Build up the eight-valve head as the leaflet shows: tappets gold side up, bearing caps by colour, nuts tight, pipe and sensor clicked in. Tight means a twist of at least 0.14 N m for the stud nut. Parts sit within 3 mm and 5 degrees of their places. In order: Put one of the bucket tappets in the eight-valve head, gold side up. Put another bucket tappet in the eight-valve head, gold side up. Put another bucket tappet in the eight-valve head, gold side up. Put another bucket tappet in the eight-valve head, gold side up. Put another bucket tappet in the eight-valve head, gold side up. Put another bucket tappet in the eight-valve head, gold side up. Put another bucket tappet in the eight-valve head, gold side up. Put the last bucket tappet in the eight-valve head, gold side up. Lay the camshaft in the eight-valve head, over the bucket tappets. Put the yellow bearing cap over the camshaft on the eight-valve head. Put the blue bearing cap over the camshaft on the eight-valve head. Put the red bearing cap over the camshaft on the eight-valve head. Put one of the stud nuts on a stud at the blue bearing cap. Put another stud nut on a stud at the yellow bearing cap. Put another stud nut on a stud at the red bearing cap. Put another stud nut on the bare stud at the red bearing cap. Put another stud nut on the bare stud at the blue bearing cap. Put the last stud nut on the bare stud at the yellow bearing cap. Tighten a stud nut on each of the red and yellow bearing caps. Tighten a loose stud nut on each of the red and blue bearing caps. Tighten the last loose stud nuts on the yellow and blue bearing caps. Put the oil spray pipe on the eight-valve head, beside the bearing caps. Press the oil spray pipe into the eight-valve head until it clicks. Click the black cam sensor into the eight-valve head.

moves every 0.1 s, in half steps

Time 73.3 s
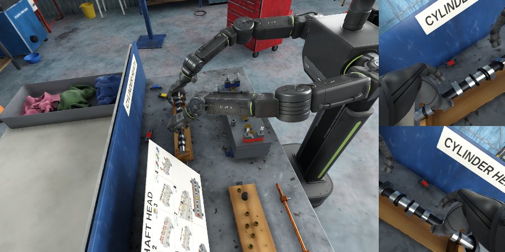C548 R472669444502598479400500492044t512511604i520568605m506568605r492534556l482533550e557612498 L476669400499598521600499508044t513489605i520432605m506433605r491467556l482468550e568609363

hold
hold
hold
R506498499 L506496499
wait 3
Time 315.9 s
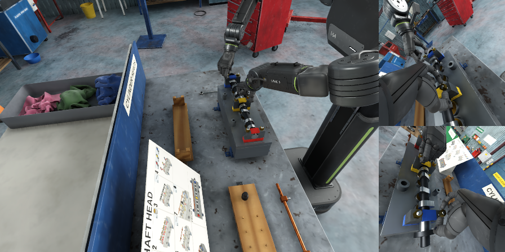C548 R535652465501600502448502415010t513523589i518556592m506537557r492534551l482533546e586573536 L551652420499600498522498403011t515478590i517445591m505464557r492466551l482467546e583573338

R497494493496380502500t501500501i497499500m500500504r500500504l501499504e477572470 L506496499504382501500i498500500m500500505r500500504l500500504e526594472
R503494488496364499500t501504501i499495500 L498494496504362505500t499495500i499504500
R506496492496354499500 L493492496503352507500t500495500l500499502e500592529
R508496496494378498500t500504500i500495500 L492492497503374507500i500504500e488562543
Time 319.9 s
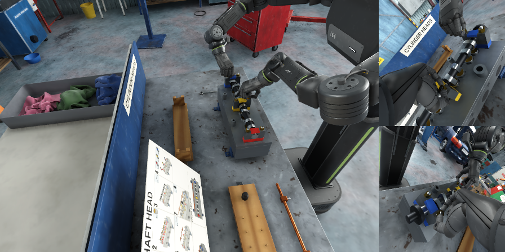C548 R534651464500600500549500413002t515528589i515549591m506536560r491534554l482533549e578584525 L551651420500600500596500472003t514473590i516451590m506464561r492466554l482467549e584588340

R502498504502628501500m500500497r500500498l501500498 L503500502500628500500t504478487i504519487m500500497l501500498
R502500504500634500500t502519489i504481488r500500498l500500498e548460561 L506500502500634500500t503481489i503517490r500500498l501499498
R502500504497622501500t501516490i503484490m500500497r500500498l500500498 L503500499503620499500t503485491i502515492m500500497r500500498
R503500502494606501500t500512493i502487493r500500498 L498498499503602502500t503489494i502512494r500500498l500500498
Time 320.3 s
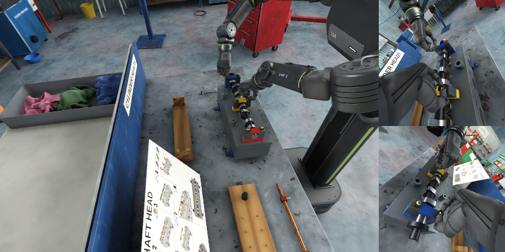C548 R534651464500600503476503403002t516528590i516550591m506537556r491534551l482533546e586579535 L552651421502600498549497413002t512472590i515450592m506463557r492466551l483467546e583574338

R506500502494592501500t500509495i502490495m500500498r500500498l500501498 L494498501504588505500t504493497i502510495m500500497r500500498l500500498
R507500500496590499500t499506496i500492496m500500498r500501498 L496496502504588505500t503497499i498506497r499500498
R509500497497600501500t499505497i498493496m500501498r500501498l500501498 L501496503503598502500t503498499m500500498r499500498l500499498
R506498499498612503500t500504498 L502496504504612498500t501498499i498504498m500499499r500499499l500499499
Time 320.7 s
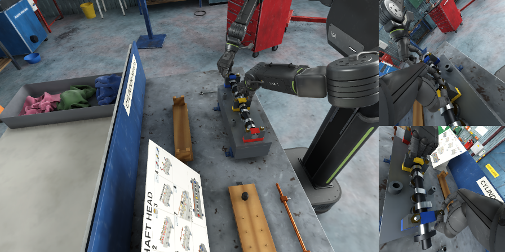C548 R535651465501600502431502428002t514529589i516551592m506537554r492534549l482534544e588577538 L551651421499600498501498400003t515473590i516451592m506463554r492466549l482466544e582577339

R503496499498628503500t501506497i501490495r500501499l500501499 L503498502504626498500t500498499i500503498e475562563
R502494501498634506500t502508496i502487493 L505496503504634498500m500500501r500499500
R502494501497606508500t501509496r500501499 L505496503504604498500t499497499i501505497
Rr500501499 L503494502504562498500t500494498i502507496m500499500
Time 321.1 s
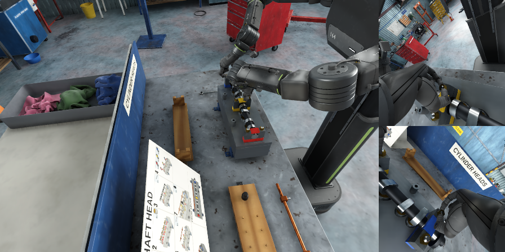C548 R535651465501600501401502487002t515529589i518550592m506537553r492535547l482535543e586584535 L551651421499600500438499421003t516473590i515451591m506463555r492465548l482466544e578585349

Lt500491496i502509495m500499499r500499499
R501496498499510502500t501508496i499490494 Ll500499499
Rt501507497i499492495 Li501509495m500500499
Rt501505498i500493496 Lt500492497i501509496m500500499
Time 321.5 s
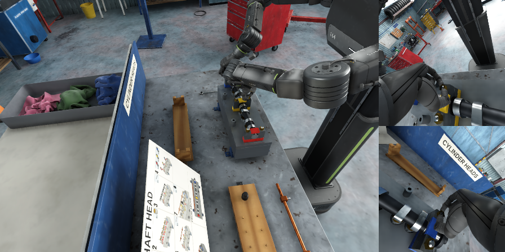C548 R535651465500600500400500499003t515527590i515549592m506537553r492536547l482535543e585585533 L552651421500600501430501429003t516473590i516451591m506462554r492464548l482465543e578586352

Rt501505498i501495497 Lt500493497i501508496
R503498499500502500500t500503499i500497498 L503498499498504499500t500496499i500504498
R503498499500508500500t500501500i499500500 L503500499498508499500t500499499i500500499
R503500499500490500500t500499500i500501500e500492500 L503500499500490500500t500501500i500499500m500500501
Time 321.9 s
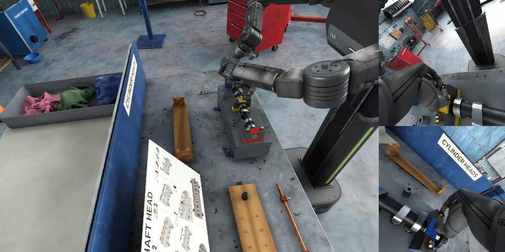C548 R535651465500600500400500500004t515527590i515549592m506537553r492536547l482535543e585586533 L552651421501600500428501430004t515473591i515451592m506462553r492464548l482465543e577586353

R501500498500442500500t500498500i500502500e517478521 L500500500499442502500t500502500i500498500
R501500498500396500500t500498500i500502500 L499500497499396502500t500502500i500498500
R504500498500366500500t500497500i500503500 L499500497500368500500t500503500i500497500e532458416
R502496497497364501500t499496500i499504500e505438511 L502496497503366499500i500496500e521466444
